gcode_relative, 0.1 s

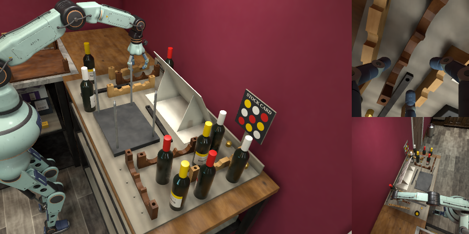R 655 120 114, 0 0 -100, -1 -100 0, 69, tips 0 -43 147, 36 21 147, -37 21 147. Base. Camera 112 -1079 868, 45 61 -65, 85 -51 11

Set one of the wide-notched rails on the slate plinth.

G91 G1 X-0.3 Y0.1 Z-5.7 A0.0 B0.0 C0.0 S69.6
